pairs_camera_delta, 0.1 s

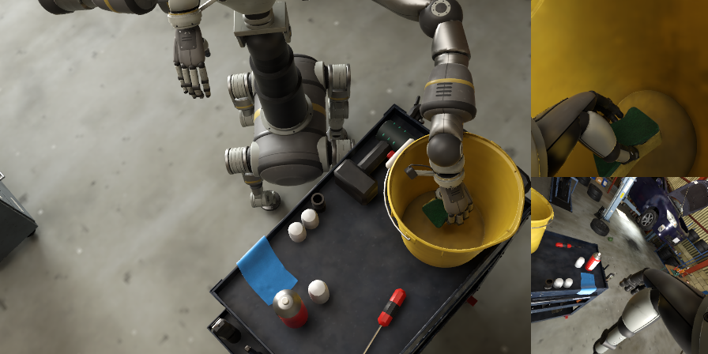R -124 -217 1231, 17 39 90, 0 92 -40, 81, tips 13 -10 103, 18 89 104, 3 90 105, -11 90 102, -24 88 86. L 426 75 1400, 10 24 97, -39 -89 26, 48, tips 13 -7 105, 17 -68 105, 3 -67 105, -11 -64 103, -23 -64 92. Camera 2461, -17 -39 -90

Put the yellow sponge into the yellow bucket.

R: position x=+0 y=+0 z=+0 | L: position x=+0 y=+0 z=-1 rotation rx=-0.1 ry=+0.0 rz=+0.1 grip=-15 thumb thumb_x=-1 thumb_y=-5 thumb_z=+0 index index_x=+0 index_y=+2 index_z=+0 middle middle_x=+0 middle_y=+0 middle_z=+0 ring ring_x=+0 ring_y=+2 ring_z=+0 little little_x=+0 little_y=+0 little_z=+0
